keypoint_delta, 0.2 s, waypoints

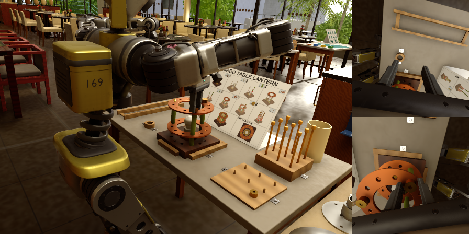R 96 349 947, 1 100 0, -53 0 -85, 33. L -101 296 1238, 1 100 0, 79 -1 62, 51. Base. Camera 1297, 3 38 92, 100 -7 0

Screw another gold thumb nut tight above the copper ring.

R500500500475500509525500493 L501500500498500500499498498 B500500500
